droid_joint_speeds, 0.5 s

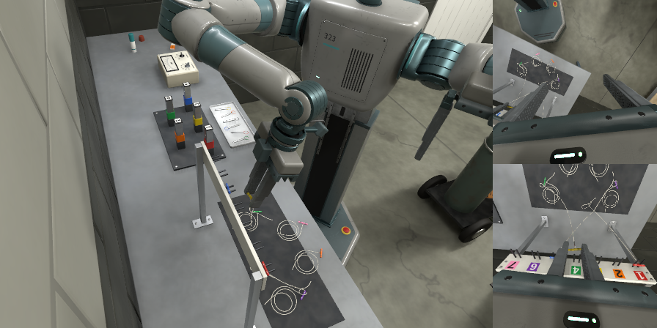R joints 107 9 -99 95 -88 92 -57, 615 5 313, 22 -19 -96, 64 77 -1, 29. L joints 133 58 -101 111 120 -105 55, 472 341 493, 0 0 -100, 0 100 0, 128. Torso joints 785. Camera 1043 224 921, -60 -34 -72, -54 84 5

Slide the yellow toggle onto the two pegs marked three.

[-0.03, -0.15, -0.01, -0.33, -0.02, 0.00, -0.13, 0.81, 0.00, -0.01, 0.00, 0.00, 0.00, 0.00, 0.01, 0.00, 0.000]
